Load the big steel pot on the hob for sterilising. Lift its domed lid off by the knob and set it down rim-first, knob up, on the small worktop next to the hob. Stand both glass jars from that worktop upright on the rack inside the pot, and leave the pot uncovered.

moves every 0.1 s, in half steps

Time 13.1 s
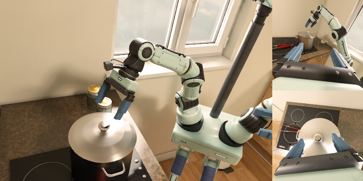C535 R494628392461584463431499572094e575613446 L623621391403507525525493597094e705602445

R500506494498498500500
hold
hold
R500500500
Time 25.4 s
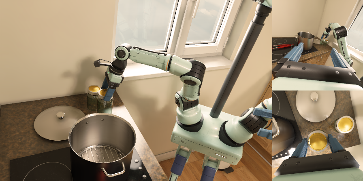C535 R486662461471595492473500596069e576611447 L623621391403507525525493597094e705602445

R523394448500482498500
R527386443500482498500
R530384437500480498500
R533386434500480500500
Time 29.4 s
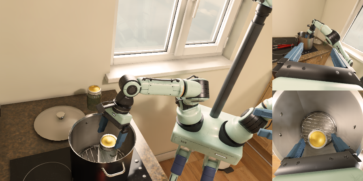C535 R497663396477595478431500572090e580623433 L623621391403507525525493597094e705602445

R493396529488510514500e516466529
R487404542486514515500e520468528
R479426561486518515500
R473450582488522514500
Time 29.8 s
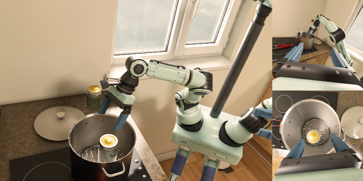C535 R496648402468591473436500577090e583617438 L623621391404507525525493597094e705602445

R466474605491524512500
R461490622493526511500
R459502632494528509500
R460510634496530509503
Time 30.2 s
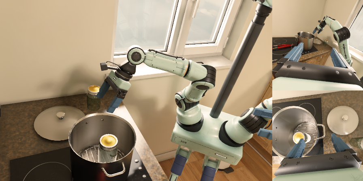C535 R488645425457586475451501587092e586612442 L623621391404507525525493597094e705602445

R463516633496530509500
R465522633498530510500
R465528633498530510500
R466534634498530510500
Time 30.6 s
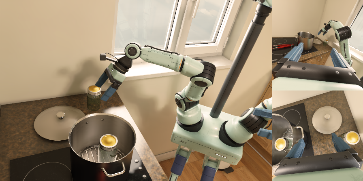C535 R482649449447583482468500595093e586610445 L623621391404507525525493597094e705602445

R468536634498530510500
R469538632498530510500
R472540629500528510500
R474540621500528510500
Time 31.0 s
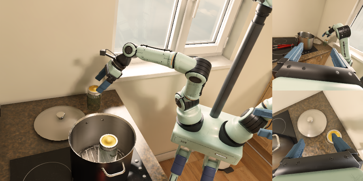C535 R476656472440580490485500599093e581609449 L623621391403507525525493597094e705602445

R478536604500524508500
R481532584500520508500
R486530556500512506500
R490528532501508504500
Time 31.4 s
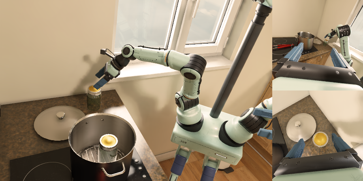C535 R473662486436577497495500600093e576608453 L623620391403507525525493597094e705602445

R494518515
hold
hold
hold
R496512499
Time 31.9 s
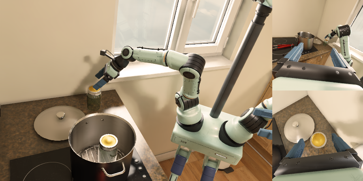C535 R472664488435576498497500600093e575607454 L623621391403507525525493597094e705602445

R491526502
R487540503
R484544504500502500500
R487542503
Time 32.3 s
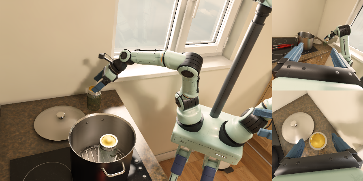C535 R470670488436576498497500600093e573607456 L623621391403507525525493597094e705602445

R489538501
R492532500
R492526500
R494516500
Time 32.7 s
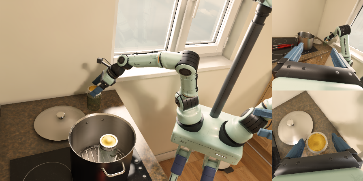C535 R469676488436576498498500600093e570607458 L623621391403507525525493597094e705602445

hold
hold
hold
R500500498500500500460
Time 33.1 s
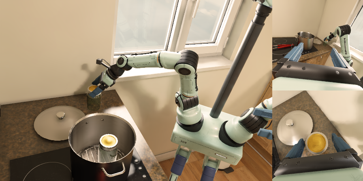C535 R468677488436576499498500600093e570607459 L623621391403507525525493597094e705602445

R500500500500500500460
R500500500500500500460
R502500500500500500490
R500494500500500500490
R500480500500500500490
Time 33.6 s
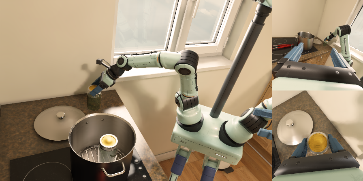C535 R468677488436576498498500600069e570607459 L623621391403507525525493597094e705602445

R500464500
R500448502500500500500
R500446500
R500454502
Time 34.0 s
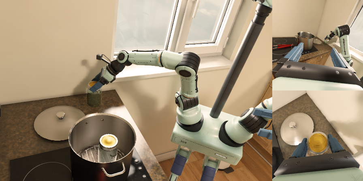C535 R468669488436577498497500600069e571608456 L623620391403507525525493597094e705602445

R500470500
hold
hold
hold
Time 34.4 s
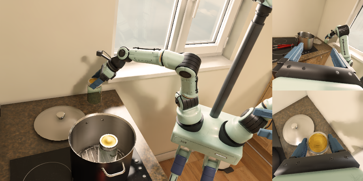C535 R468666488436577498497500600069e572608455 L623621391403507525525493597094e705602445

R501484488500496500500
R503468472500492500500
R505444448500488500500
R506426427500482500500
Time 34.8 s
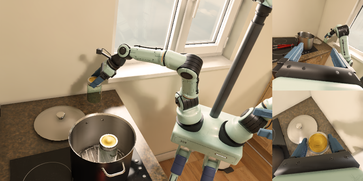C535 R469659482436577495492500600069e573608453 L623620391403507525525493597094e705602445

R508412411500480500500
R513404406500476500500
R524402405500476502500
R537400408500474502500
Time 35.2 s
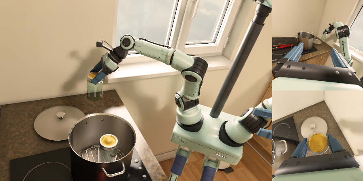C535 R472643466437577486479500598069e578609450 L623621391404507525525493597094e705602445

R549404411500472502500
R556408409500470500500
R552420400500472500500
R543432387500472500500
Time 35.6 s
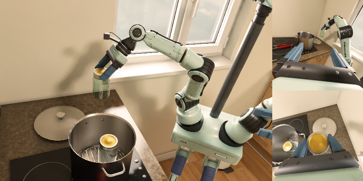C535 R481627449441577476462500593069e584608449 L623620391404507525525493597094e705602445

R528446373500474500500
R517456366500476500500
R509464364500478500500
R503472365498480501500
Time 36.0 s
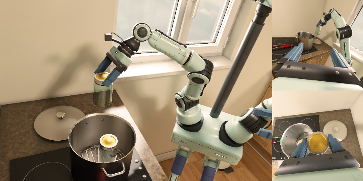C535 R484620426445577468449499586069e583609448 L623621391403507525525493597094e705602445

R500480362498480501500
R496490361498480501500
R493504362500480500500
R490520368500482500500
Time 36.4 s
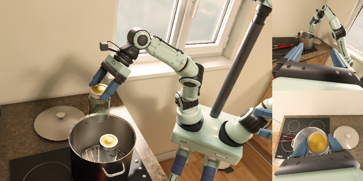C535 R483618404449577462440500580069e574613446 L623621391403507525525493597094e705602445

R487542379498482500500
R484562391498484501500
R485582412498486501500
R486594431500488502500
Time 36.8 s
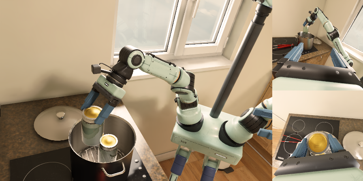C535 R481630383453577456432500573069e566620440 L623621391403507525525493597094e705602445

R490606456500492500500e528530455
R496610476
R498612491
R500610498
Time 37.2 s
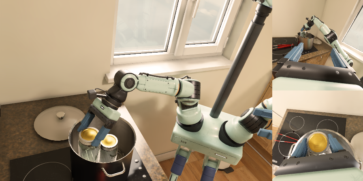C535 R480647378454576455430500571069e572625433 L623621391403507525525493597094e705602445

R502606500
R501594502e524518477
R501576502
R501558502
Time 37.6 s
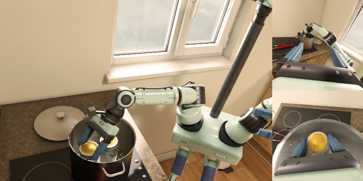C535 R480666378454577455430500572069e577628429 L623621391403507525525493597094e705602445

R500540502
R500526502
R500514502
hold
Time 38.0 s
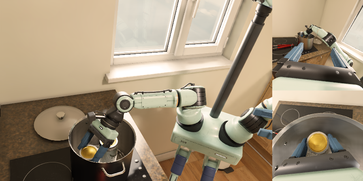C535 R480670378454576455430500572069e578629428 L623620391403507525525493597094e705602445

hold
hold
R500504500500500498525
hold
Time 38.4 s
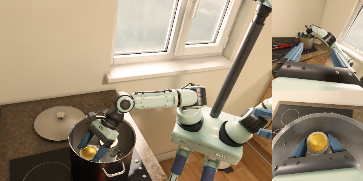C535 R480671378454576455430500572087e578629428 L623621391403507525525493597094e705602445

hold
hold
R500498500
R501486502
R505470505
